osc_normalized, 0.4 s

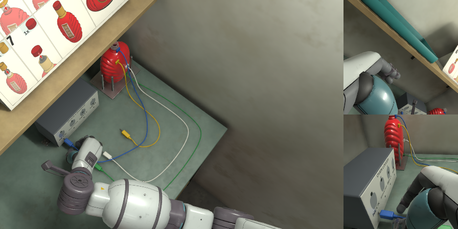R 684 -369 839, 53 -18 -83, -33 -95 0, 5, tips 22 40 153, 25 75 155, 9 56 81. L 602 3 1156, -10 -96 -27, -99 7 11, 119, tips 21 13 152, 30 -130 154, 6 -130 154. Camera 385 -58 2073, 5 -40 -91, -92 -37 12

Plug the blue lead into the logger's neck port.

[0.001, 0.000, 0.000, 0.000, 0.000, 0.000, 1.00, 0.002, 0.033, 0.000, 0.001, -0.024, 0.000, 0.000, -0.017, 0.059, 0.001, 0.000, 0.000, 0.000, 0.000, 0.000, -1.00, 0.000, 0.000, 0.000, 0.000, 0.000, 0.000, 0.000, 0.000, 0.000]
